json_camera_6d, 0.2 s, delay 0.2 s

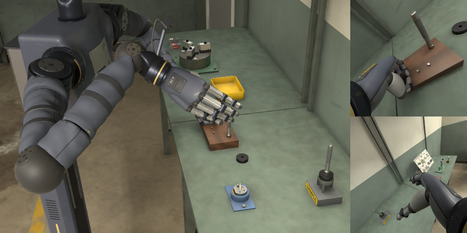R 105 -43 1042, 75 29 59, 46 42 -79, 96, tips 15 -12 123, 21 106 124, 4 106 125, -13 107 122, -28 104 102. L 138 33 1825, 11 84 53, -98 19 -10, 0, tips 18 -37 105, 19 -55 108, 7 -44 66, -10 -40 59, -21 -40 53. Base. Camera 1023, -5 -85 -53
{"right": {"position": [0.105, -0.043, 1.042], "rotation": [0.478, -0.859, -0.181, 0.456, 0.419, -0.785], "gripper": 0.096, "thumb": [0.015, -0.012, 0.123], "index": [0.021, 0.106, 0.124], "middle": [0.004, 0.106, 0.125], "ring": [-0.013, 0.107, 0.122], "little": [-0.028, 0.104, 0.102]}, "left": {"position": [0.138, 0.033, 1.825], "rotation": [0.186, 0.510, -0.840, -0.976, 0.194, -0.098], "gripper": 0.000, "thumb": [0.018, -0.037, 0.105], "index": [0.019, -0.055, 0.108], "middle": [0.007, -0.044, 0.066], "ring": [-0.010, -0.040, 0.059], "little": [-0.021, -0.040, 0.053]}, "base": [0.000, 0.000, 0.000]}

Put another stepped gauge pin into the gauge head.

{"right": {"position": [0.105, -0.043, 1.042], "rotation": [0.478, -0.859, -0.181, 0.456, 0.419, -0.785], "gripper": 0.096, "thumb": [0.015, -0.012, 0.123], "index": [0.021, 0.106, 0.124], "middle": [0.004, 0.106, 0.125], "ring": [-0.013, 0.107, 0.122], "little": [-0.028, 0.104, 0.102]}, "left": {"position": [0.134, 0.008, 1.807], "rotation": [0.177, 0.511, -0.841, -0.978, 0.190, -0.091], "gripper": 0.000, "thumb": [0.019, -0.042, 0.103], "index": [0.020, -0.049, 0.105], "middle": [0.007, -0.045, 0.063], "ring": [-0.011, -0.042, 0.056], "little": [-0.021, -0.041, 0.052]}, "base": [0.000, 0.000, 0.000]}
